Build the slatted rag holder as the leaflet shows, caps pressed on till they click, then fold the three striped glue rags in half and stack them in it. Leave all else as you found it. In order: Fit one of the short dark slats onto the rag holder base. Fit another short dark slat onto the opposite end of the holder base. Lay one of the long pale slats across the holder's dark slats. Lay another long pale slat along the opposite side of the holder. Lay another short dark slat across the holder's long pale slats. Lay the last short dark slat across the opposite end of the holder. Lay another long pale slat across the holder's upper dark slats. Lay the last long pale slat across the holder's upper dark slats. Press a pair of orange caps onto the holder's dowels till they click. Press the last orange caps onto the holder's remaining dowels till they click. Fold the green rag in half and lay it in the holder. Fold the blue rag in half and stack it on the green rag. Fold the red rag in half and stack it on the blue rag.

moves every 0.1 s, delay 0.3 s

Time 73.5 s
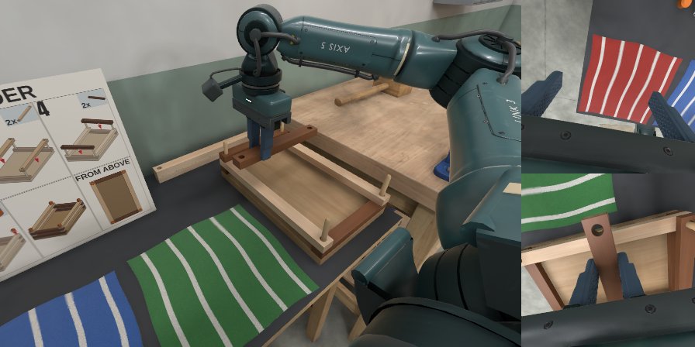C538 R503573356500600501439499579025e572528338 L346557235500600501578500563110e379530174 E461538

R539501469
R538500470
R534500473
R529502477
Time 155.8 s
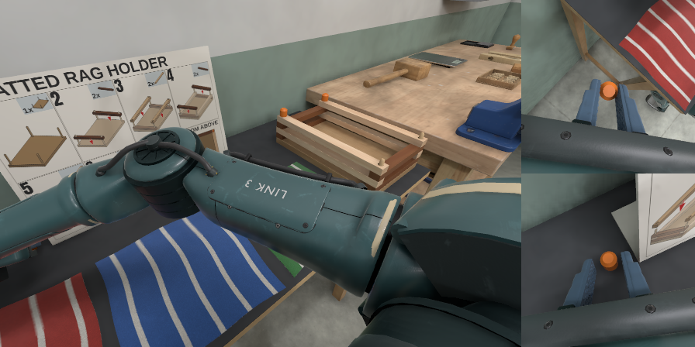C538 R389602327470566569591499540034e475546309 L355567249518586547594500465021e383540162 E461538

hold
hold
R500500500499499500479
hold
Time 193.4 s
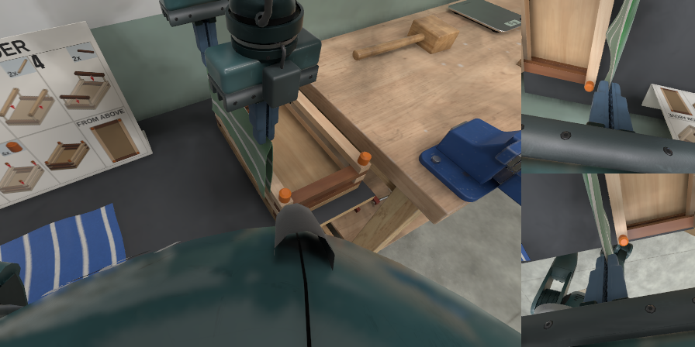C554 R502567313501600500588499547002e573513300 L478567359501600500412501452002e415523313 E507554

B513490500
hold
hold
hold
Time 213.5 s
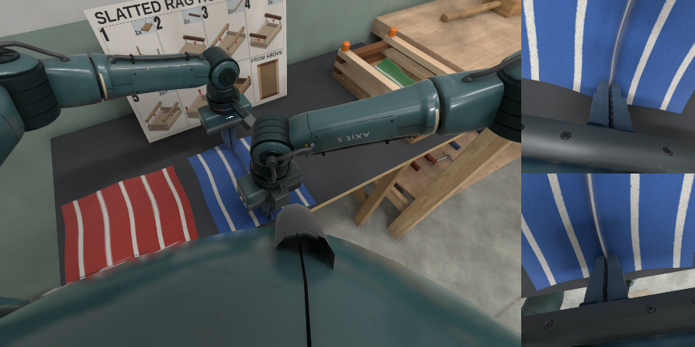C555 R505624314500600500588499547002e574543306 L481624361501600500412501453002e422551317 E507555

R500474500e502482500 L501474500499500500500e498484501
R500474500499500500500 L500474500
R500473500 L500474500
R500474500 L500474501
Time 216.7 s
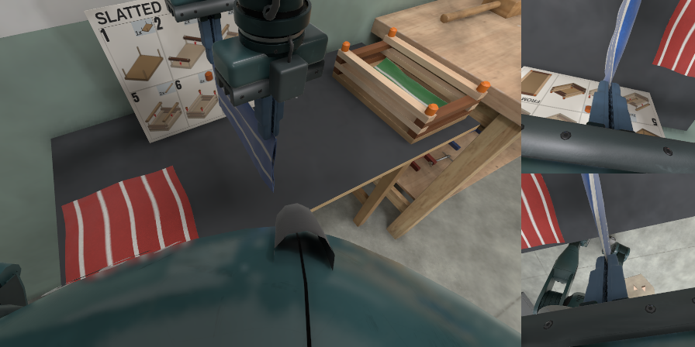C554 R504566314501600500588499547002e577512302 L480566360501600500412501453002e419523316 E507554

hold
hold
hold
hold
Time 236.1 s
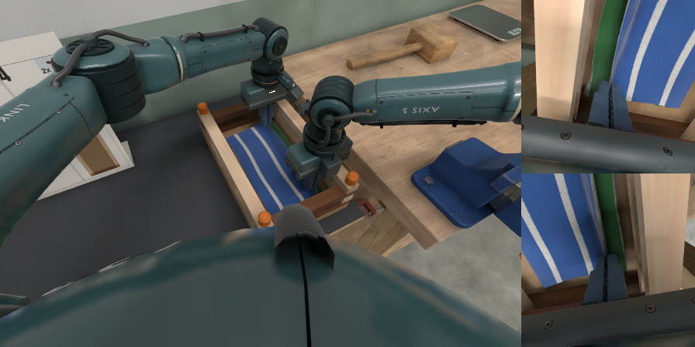C554 R528618325501600500589499546002e593539300 L504617372501600500411501454002e451550320 E507554

hold
hold
hold
hold
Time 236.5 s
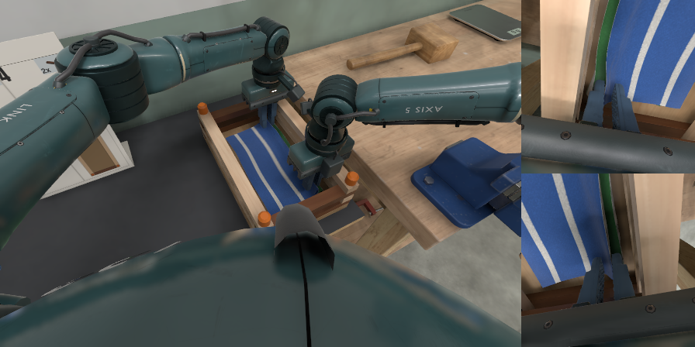C554 R529617326500600500589500546012e593539299 L505617373501600500411501454012e452550320 E507554

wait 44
L500499500
R500497500 L500497500
R499494500500500500504 L499494499500500500504
R498489499 L498490499
R498486499501500500500 L498486499e496489503
R498484499 L499483499
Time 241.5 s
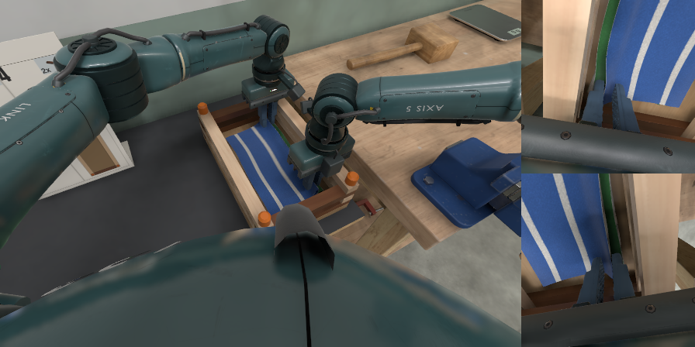C554 R529616326500600500589500546012e594539299 L505616372501600500411501454013e452549320 E507554

R498481499500500500504e499486500 L498481499500500500504
R496477498 L496478498
R494473496500500500508 L493473497500500500508
R489473494 L489472494
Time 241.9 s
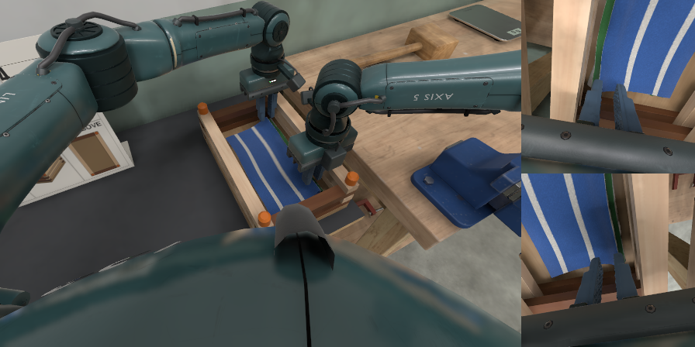C554 R528610325500600501589499545020e594536299 L504610372501600500411501454020e449545321 E507554

R483473491500500500512 L483472491500500500512
R477473488 L477473489
R474473486e490492505 L474474487e468484497
R473480485e479489507 L474480485
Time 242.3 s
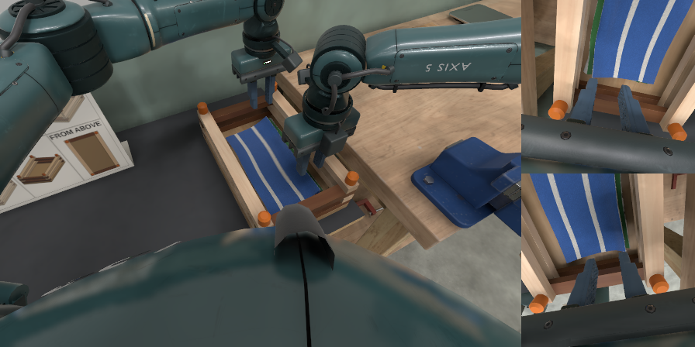C554 R524598323500600501589499545033e593529299 L500597370501600501411501454033e443540321 E507554

R474488485e476488507 L474488485
R477494487e479494506 L477494487
R482497490e486496504 L483497489
R489498493 L489499493
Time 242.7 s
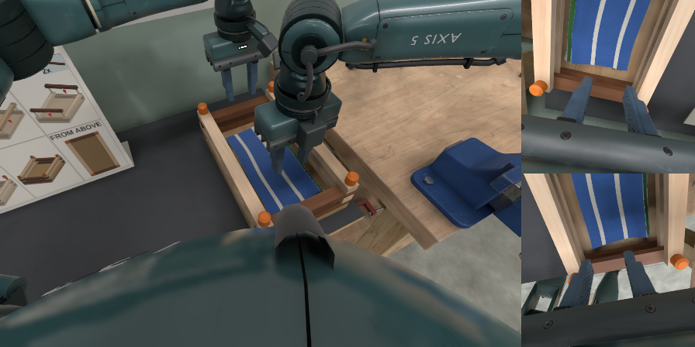C554 R512588317500600501589499545040e585524302 L488588364501600501411501454040e428534320 E507554

R493499496 L493499496
L497499498
hold
hold
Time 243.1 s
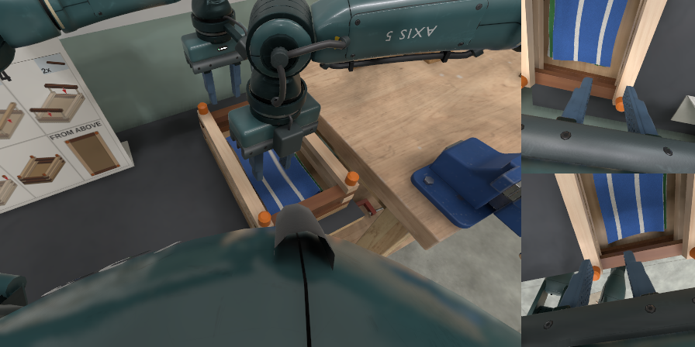C554 R505587313500600501589499545040e579521304 L481586360501600501411501454040e419533317 E507554

B499501500
B497503500
B492509499
B485515499
L498500499500500500500 B479521499
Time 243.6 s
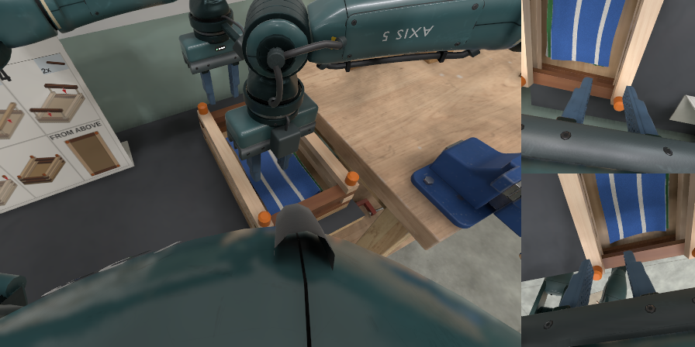C554 R505587313500600501589499545040e578521304 L481586359501600501411501454040e418533317 E507554

B475525498
B471529497
L500500500 B468532498
B466534498
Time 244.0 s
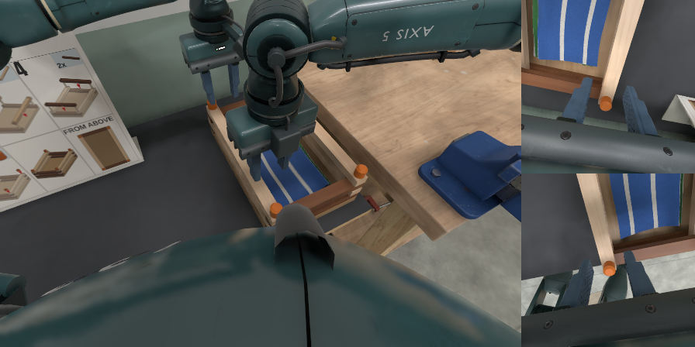C555 R505587313500600501589500545040e578521304 L481586359501600500411501454040e418533317 E507555

B466534498
R500500500 B467533497
B469532497
B473529498
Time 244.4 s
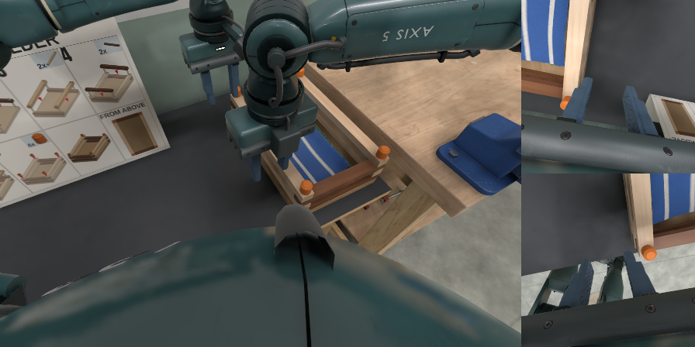C554 R505587313500600501589499545040e578521304 L481586359501600500411501454040e418533317 E507555

B477524499
B481519499
B487513499
B493507499
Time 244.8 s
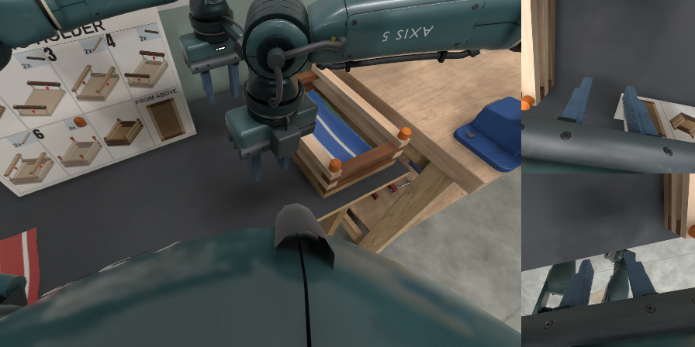C554 R505587313500600501589499545040e578521304 L481586360501600501411501454040e419533317 E507554

hold
B498502500
B496505500
B494509500
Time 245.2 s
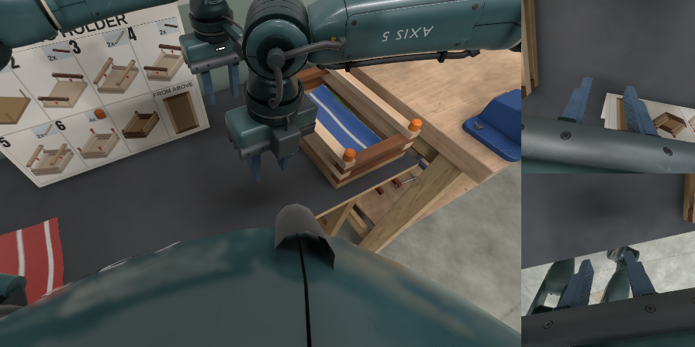C554 R505587313500600501589499545040e578521304 L481586360501600501411501454040e419533317 E507554

B491512500
B489515501
B487518501
B485521500
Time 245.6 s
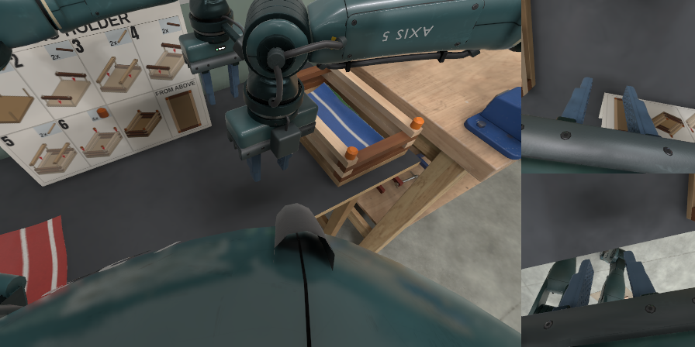C554 R505587313500600501589499545040e578521304 L481586359501600500411501454040e418533317 E507554

B483523500
B482525501
B480528501
B479530500
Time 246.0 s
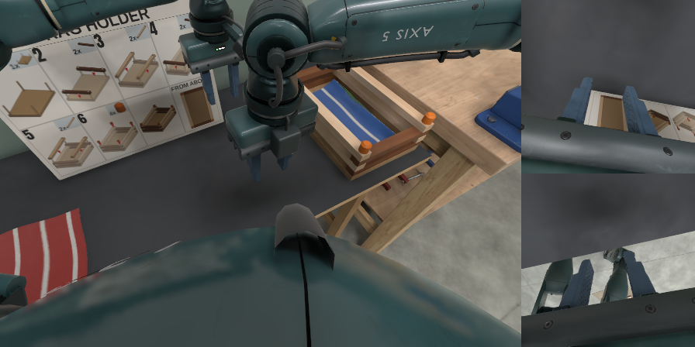C554 R505587313500600501589500545040e578521304 L481586359501600500411501454040e418533317 E507555

B477532500
B476533501
B475534501
B474535501
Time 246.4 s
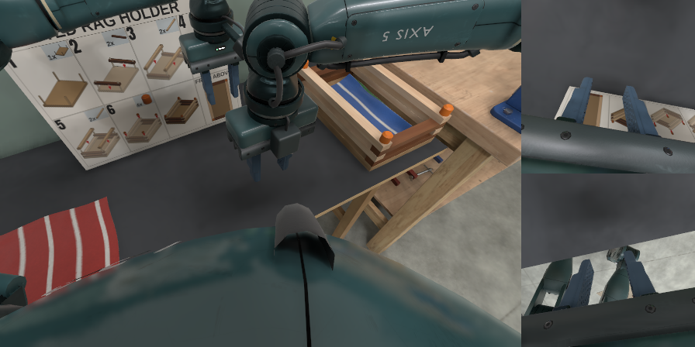C555 R505587313500600501589500545040e578521304 L481586359501600500411501454040e418533317 E507555

B474536501
B473538501
B473538501
B473538501
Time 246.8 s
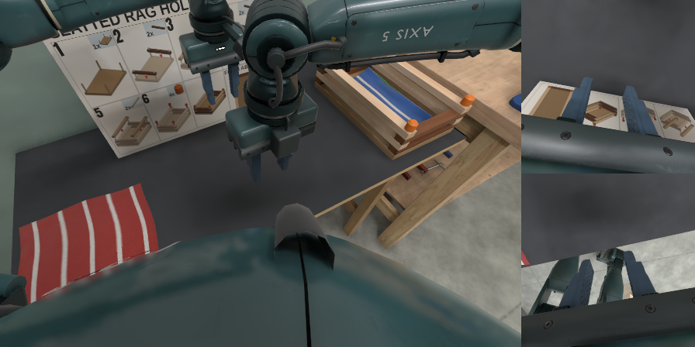C554 R505587313500600501589499545040e576521303 L481586359501600500411501454040e416533316 E507555

B472539501
B472538501
B473537501
B474537500
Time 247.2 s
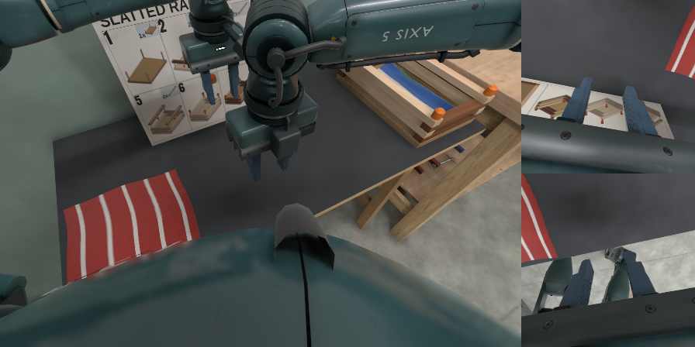C554 R505587313500600501589499545040e578521304 L481586359501600500411501454040e418533317 E507555

B474536500
B475534501
B476533501
B477532501
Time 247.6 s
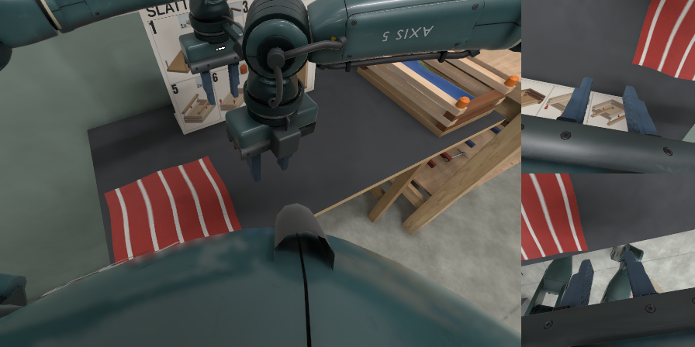C554 R505587313500600501589499545040e578521304 L481586359501600500411501454040e418533317 E507554

B479530501
B481527501
B482525500
B483523500
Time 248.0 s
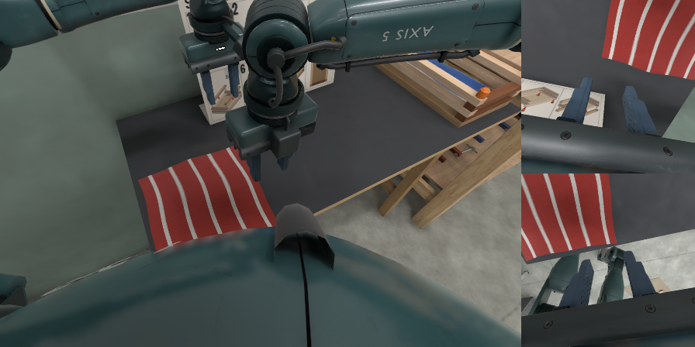C554 R505587313500600501589499545040e578521304 L481586359501600500411501454040e418533317 E507554

B486520500
B488517501
B489514501
B491512500
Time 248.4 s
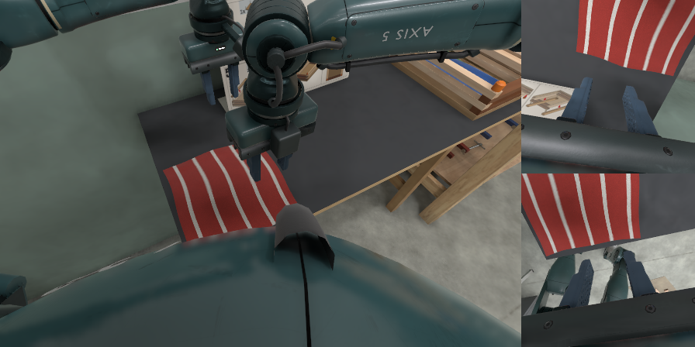C554 R505587313500600501589499545040e578521304 L481586360501600500411501454040e419533317 E507554

B494509500
B496506500
hold
hold
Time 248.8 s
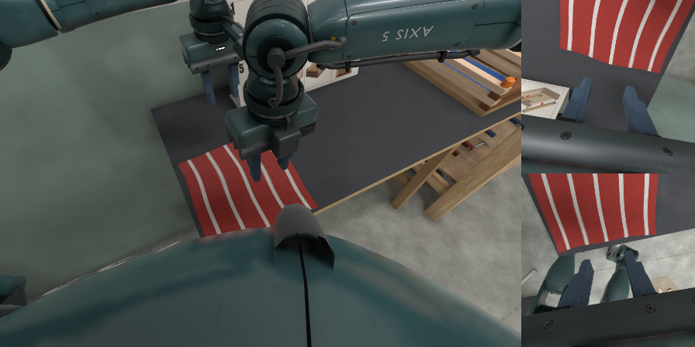C554 R505587313500600501589499545040e577521303 L481586359501600500411501454040e418533317 E507555

hold
hold
hold
R500503500 L500503500
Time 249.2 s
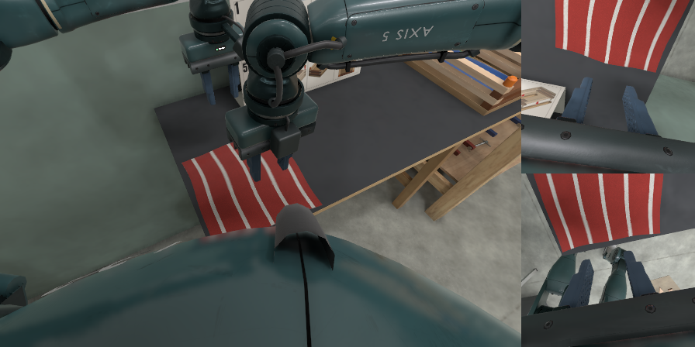C554 R505587313500600501589499545040e578521304 L481586360501600500411501454040e418533317 E507554

R500507500 L500507500
R500514499 L500514499
R500521499 L500521499
R500529499 L500529500
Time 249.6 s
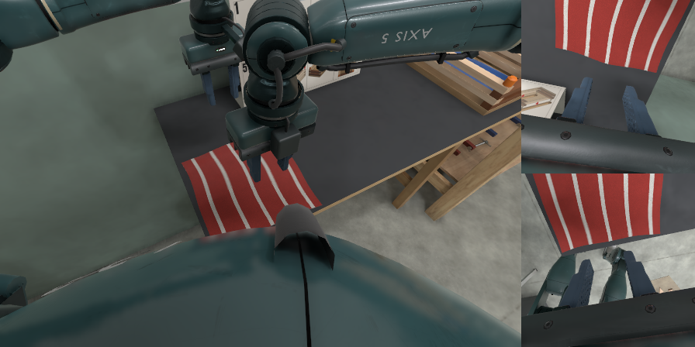C554 R505588313500600501589499545040e578521304 L481587360501600500411501454040e418533317 E507554

R500534500 L500535499
R501541499 L500541499
R501543499 L501543499e504519500
R500539499500499500500 L501540499e503515499
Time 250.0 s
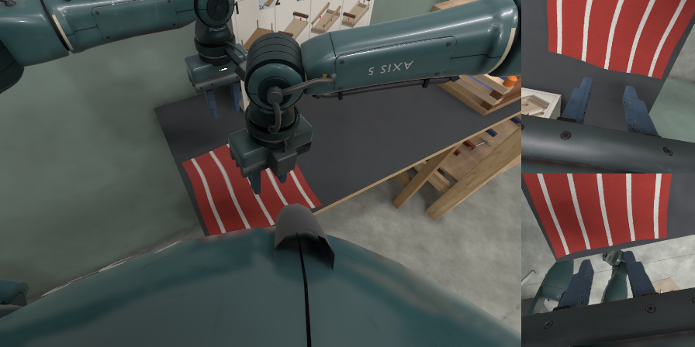C554 R505596313500600501589499546040e577526305 L481596359501600500411501454040e418538317 E507554

R500533499 L500533499
R500526499500500500500 L499526499
R500519499 L500519499
R500513500 L500513500
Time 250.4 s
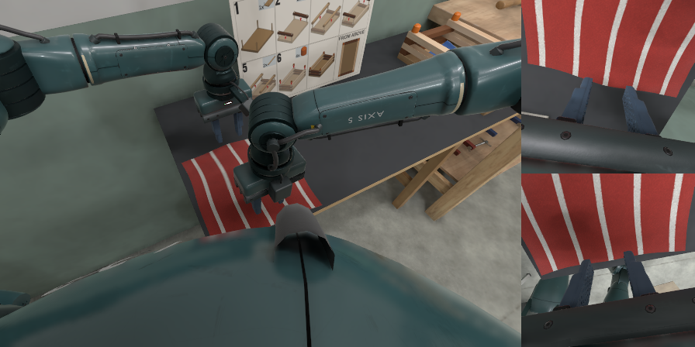C554 R505616312500600501589499546040e575536306 L481616359501600500411501454040e420546317 E507555

R500509500 L500508500
R500506500 L500506500
R500506500 L501506500
R500506500 L501506500
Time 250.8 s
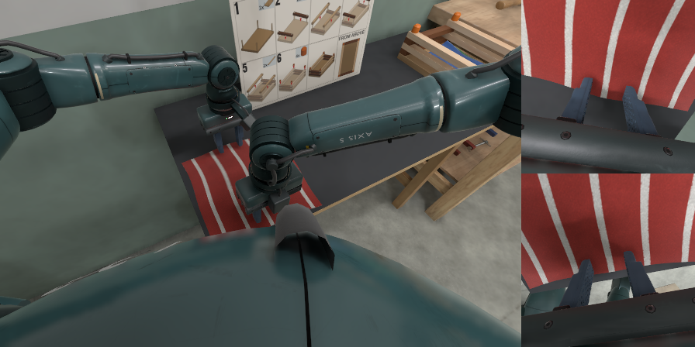C554 R505624312501600500589499546040e574542306 L481623359501600500411501454040e421551317 E507554

R500505500 L500505500
L499503500
R500502500
hold
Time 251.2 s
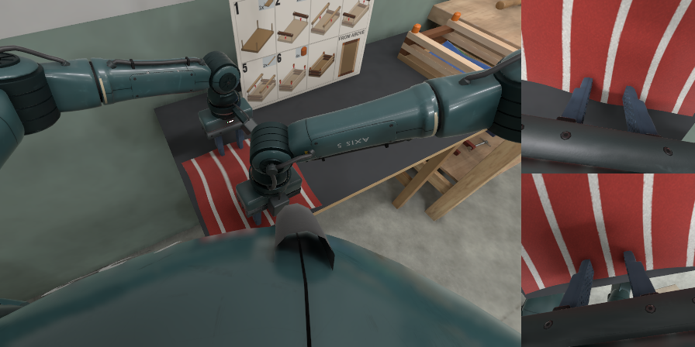C554 R505627312501600501589499546040e573543306 L481626359501600500411501454040e422552317 E507555

hold
R500502500499500500492 L499503500500499500492
hold
R500502500500500500500
hold
R500502500500500500496 L500503500499500500496
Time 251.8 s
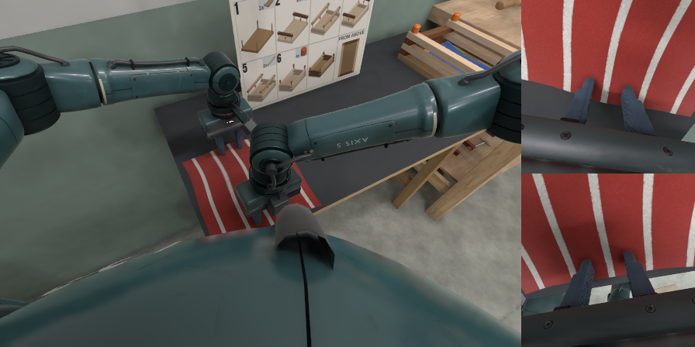C554 R505627312501600500589499546035e573544306 L481626359501600501412501453033e421552317 E507554

hold
hold
hold
R501502500500500500493 L500503499500500500493
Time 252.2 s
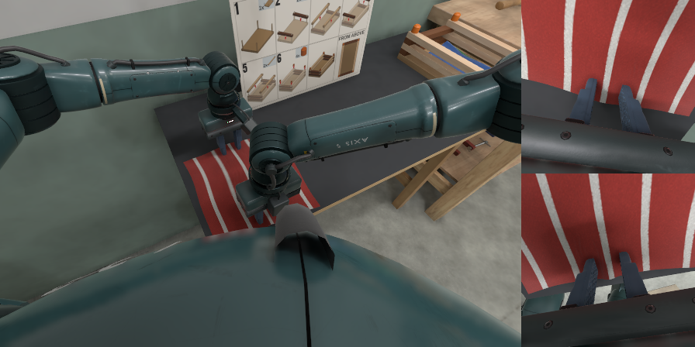C554 R505627312501600500589499546030e573544306 L481626359501600500412501453030e422552317 E507554

hold
hold
hold
R501502500500500500495 L499503500499501500495
hold
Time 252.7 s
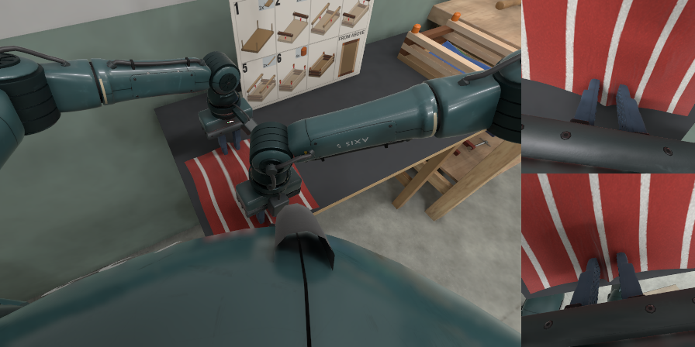C554 R505627312501600501589499546023e573544306 L481626359501600501412501453023e422552317 E507554

L500503500500500500500
hold
R501502500499500499494 L499503499500500500494
hold
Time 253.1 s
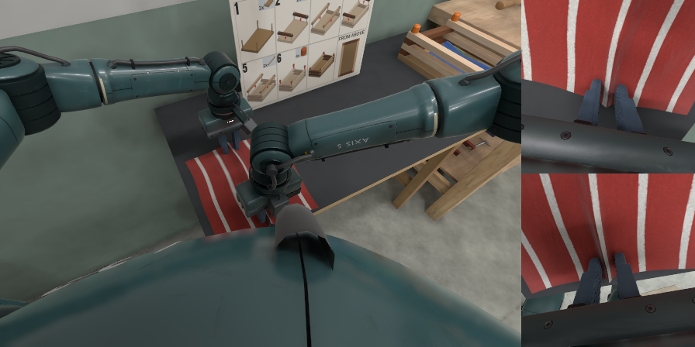C554 R505627312500600501589499546019e573544306 L481626359501600500411501454019e422552317 E507554

R500502500500500500500
L500503500
R501502500500501500493 L500503500499500500493
R500502500500501500493 L500503500499500500493
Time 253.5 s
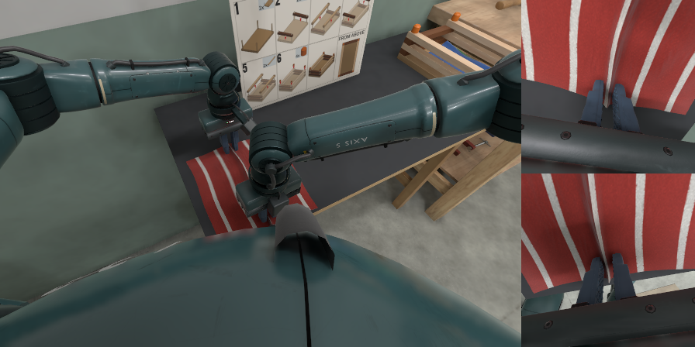C554 R505627312501600500589499546013e573544306 L481626359501600501411501454013e421552317 E507554

hold
R501502501500500500495 L499503499500500500495
hold
hold
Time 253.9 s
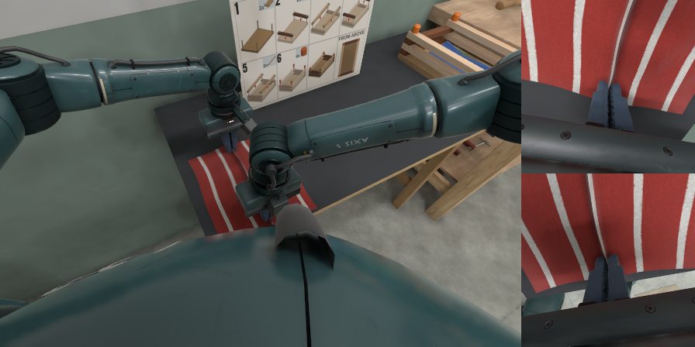C554 R505627312501600500589499546004e573544306 L481626359501600500411501454004e422552317 E507554

hold
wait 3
R502499501 L500500500
R502495501 L500497500
R500489500 L500489500
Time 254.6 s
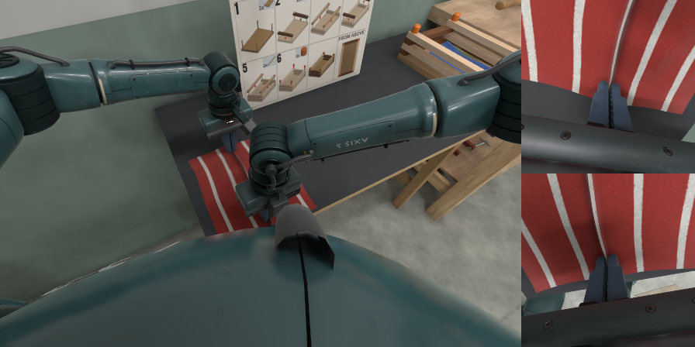C554 R505627312500600500589500546002e573544306 L481626359501600501411501454002e421552317 E507554

R499482499 L500482500
R500478500 L500478500
R500476500 L500476501499499500500
R500476500 L499476500e497486501
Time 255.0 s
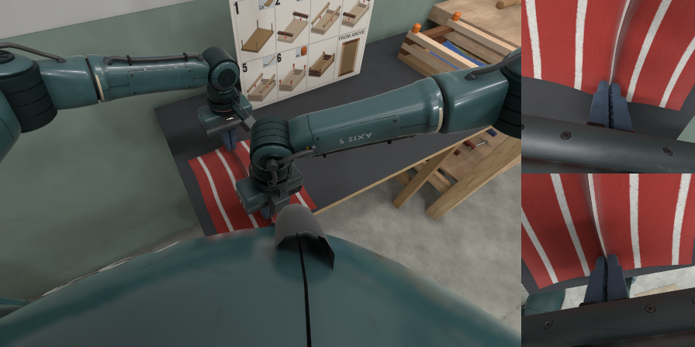C554 R505624312500600500589499546002e574542306 L481624358501600500411501454002e421551316 E507555

R500475500499500499500 L499475500e497485501
R500475500 L500476500
R500476500 L501476500
R500476500e502482498 L500475501
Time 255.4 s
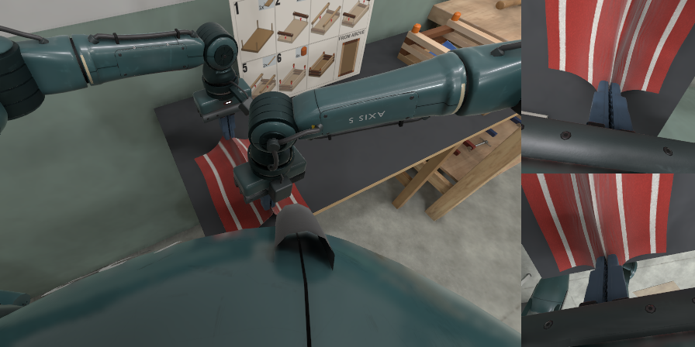C554 R505612312501600501589499546002e575536306 L481612359501600500412501453002e419546317 E507555

R500476500e501483498 L500476501
R499474500 L500475500
R500473500 L500473500
R500471500 L499471501
